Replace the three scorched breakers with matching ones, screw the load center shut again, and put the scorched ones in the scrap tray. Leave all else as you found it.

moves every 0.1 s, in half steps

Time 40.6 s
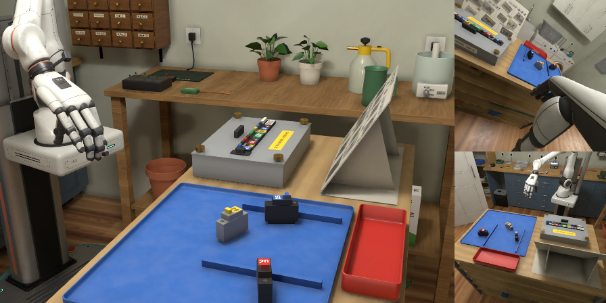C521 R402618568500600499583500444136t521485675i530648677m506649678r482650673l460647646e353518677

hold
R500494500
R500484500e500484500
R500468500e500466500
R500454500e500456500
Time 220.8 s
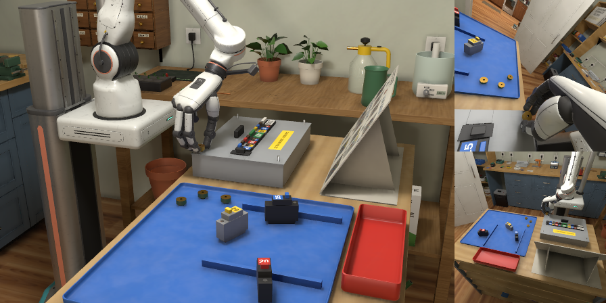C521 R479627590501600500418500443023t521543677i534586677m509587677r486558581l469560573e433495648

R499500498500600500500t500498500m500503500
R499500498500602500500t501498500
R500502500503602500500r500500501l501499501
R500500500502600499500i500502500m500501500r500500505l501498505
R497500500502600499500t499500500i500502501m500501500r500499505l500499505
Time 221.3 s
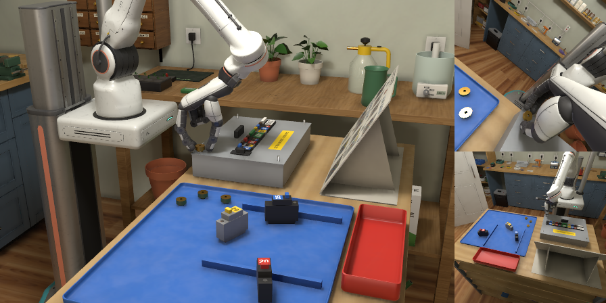C521 R480627590500600499406500533028t522540677i534589677m509590677r486558583l469558575e445503634

R498500501502600499500i500503501l501498506
R500498500502600499500m500501500r500500503l500500504
R498498501500600497500r500500503
R497498500500580497500t500505500i500495500m500496500r499500507l501498504
R497496500502548496500i500495500
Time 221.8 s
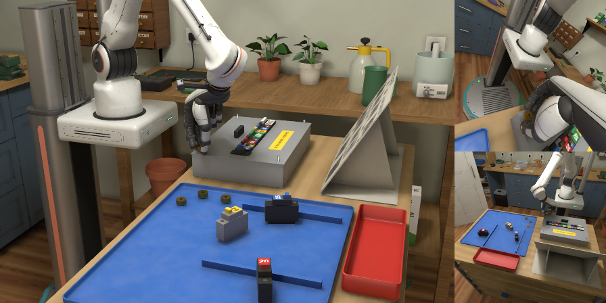C521 R479627590499600499465500594028t521541677i534591678m509591678r486557590l469557582e440504625

R500496500502520496500t500505500i500495500
Rt500501500i500495500m500496500r500500501l500500501
R498500501500502500500t500499500m500496500
Rt500503499i500499499m501500500
Rt501509498i499498499m500499499r500500497l501501498
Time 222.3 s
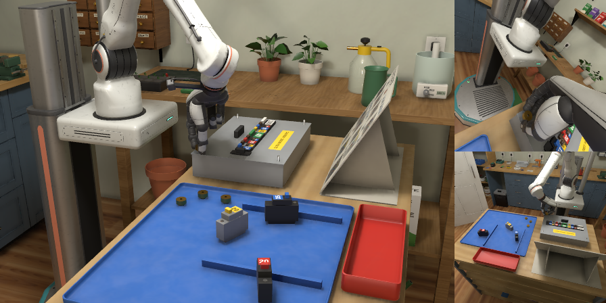C521 R479627590500600500474500597020t521544677i534585678m509586678r486557594l470555585e439504625

R498500501499476498500t501511498i499498499r500500496l501501496
R498498501500436500500i499497499m499498499r500500496
R498498501500408500500t500509498i499496499m500497499r500500496l501501496
R498500501498398501500t500510497i499495498m500496498r500500496l501501496
R497498503498398501500t500511496i499494498r500501496
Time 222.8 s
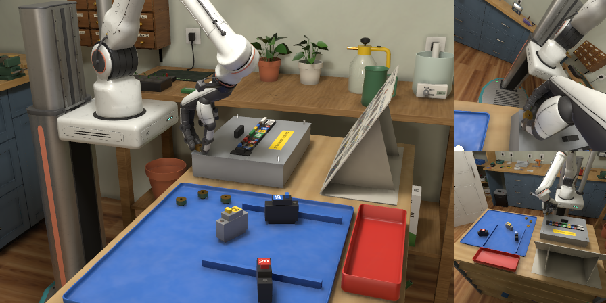C521 R480627590501600500424501565018t522546677i533585678m509586677r486557588l470557579e444504629

R497498503500398503500r500501496l500501497
R497498500500398503500i500495499r500501496l500501497
R497498500497398503500t501512497r500501496l500501497
R497498500497398503500
R496498501498398501500i499497499r499501497l500501497
